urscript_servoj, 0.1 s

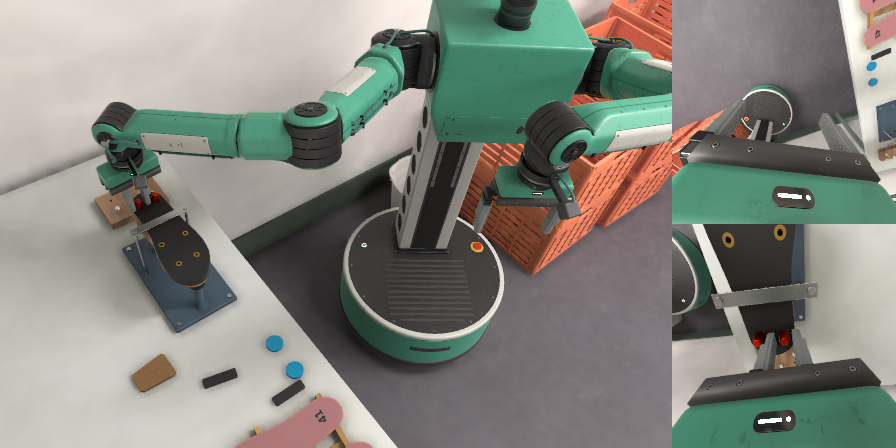R joints 103 25 96 80 77 81 36, 351 -800 177, 0 0 -100, 64 -77 0, 24. L joints 117 2 -93 72 -64 96 -109, 570 -97 386, 0 0 -100, 0 -100 0, 110. Torso joints 606. Base. Camera 1189 -475 1125, -64 8 -77, 3 100 7
servoj([1.7958, 0.4392, 1.6748, 1.4045, 1.3413, 1.4107, 0.6330]) # right
rq_move(199) # right
servoj([2.0408, 0.0391, -1.6201, 1.2598, -1.1145, 1.6841, -1.9055]) # left
rq_move(0) # left
set_torso([0.606])
set_base([0.000, 0.000, 0.0000])

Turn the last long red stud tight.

servoj([1.8255, 0.4439, 1.6955, 1.3996, 1.3049, 1.3858, 0.1639]) # right
set_base([0.000, 0.000, 0.0002])
